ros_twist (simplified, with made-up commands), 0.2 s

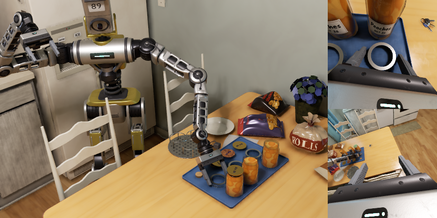R 421 -163 591, 63 53 -57, 64 -77 0, 88. L 543 527 25, 62 35 -70, 49 -87 0, 88. Base. Camera 1858 373 1148, -87 -4 -50, -2 100 -6

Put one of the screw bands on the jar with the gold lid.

right_twist: {linear: {x: 0.000, y: 0.000, z: 0.000}, angular: {x: 0.00, y: 0.00, z: 0.00}}
right_gripper: {position: 0.088}
left_twist: {linear: {x: 0.000, y: 0.004, z: -0.001}, angular: {x: 0.04, y: 0.01, z: 0.00}}
left_gripper: {position: 0.073}
cmd_vel: {linear: {x: 0.000, y: 0.000}, angular: {z: 0.00}}
